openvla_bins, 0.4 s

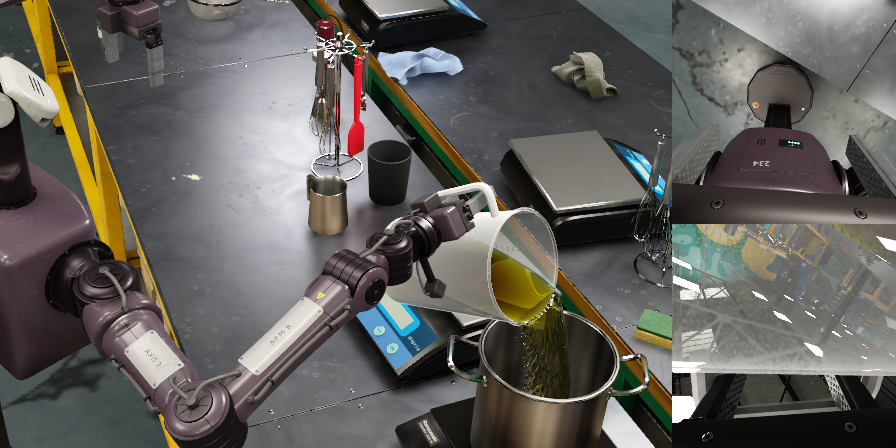R 212 -41 1683, 65 -43 63, -64 14 75, 65. L -331 -258 1744, -2 81 59, 71 43 -56, 110. Camera 1429, 2 -81 -59

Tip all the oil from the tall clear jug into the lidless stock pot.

134 128 122 135 123 137 163 128 128 128 128 128 128 255
